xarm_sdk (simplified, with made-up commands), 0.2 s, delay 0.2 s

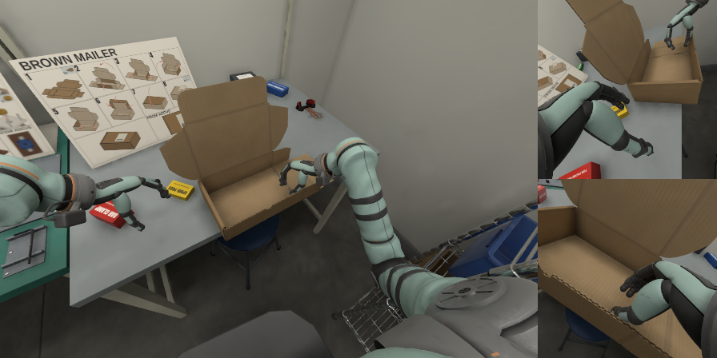R 455 -239 852, -9 36 -93, 97 25 0, 27, tips 12 20 104, 18 59 106, 3 59 105. L 455 95 913, -23 -30 -93, -79 62 0, 69, tips 13 2 104, 18 -80 105, 3 -80 105. Base. Head -22 40. Camera 176 -32 1296, 57 -29 -77, -37 -93 8
right.set_servo_cartesian([455.4, -238.7, 851.7, -180.0, -21.7, 104.2])
right.set_gripper_position(280)
right.move_thumb(12.3, 19.9, 104.1)
right.move_index(18.0, 58.9, 105.6)
right.move_middle(3.3, 59.3, 105.3)
left.set_servo_cartesian([454.7, 94.7, 913.2, 179.9, -22.2, -128.1])
left.set_gripper_position(733)
left.move_thumb(12.8, 1.8, 104.2)
left.move_index(17.7, -80.3, 105.2)
left.move_middle(3.4, -80.3, 105.0)
base.move(0.0, 0.0, 0.0)
head.move(-22.0, 39.9)

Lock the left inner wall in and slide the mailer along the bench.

right.set_servo_cartesian([442.0, -242.0, 851.5, -179.9, -21.8, 104.2])
right.move_thumb(13.3, 19.9, 105.1)
right.move_index(18.0, 58.8, 105.6)
left.set_gripper_position(734)
left.move_thumb(12.5, 1.1, 104.2)
left.move_index(17.6, -79.9, 105.1)
left.move_middle(3.4, -80.7, 105.0)
base.move(0.1, 0.0, 0.0)
